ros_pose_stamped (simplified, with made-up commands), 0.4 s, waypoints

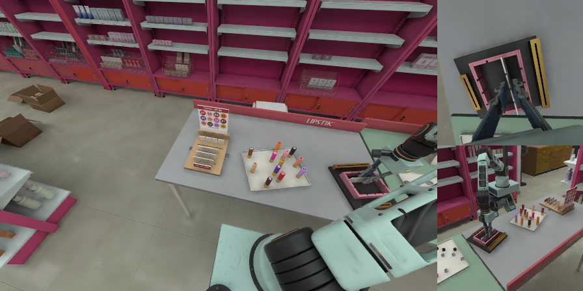R 447 -436 58, 0 0 -100, 96 27 0, 16. Base. Camera -5 151 672, 62 14 -77, 22 -98 0
pose: {position: {x: 0.4467, y: -0.4361, z: 0.0575}, orientation: {x: 0.603, y: 0.797, z: -0.001, w: 0.002}}
gripper: {position: 0.0160}
base: {forward: 0.0000, left: 0.0000, turn_left: 0.000}

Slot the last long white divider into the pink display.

pose: {position: {x: 0.4521, y: -0.4144, z: 0.1075}, orientation: {x: 0.605, y: 0.796, z: -0.004, w: 0.002}}
base: {forward: 0.0001, left: 0.0004, turn_left: 0.000}
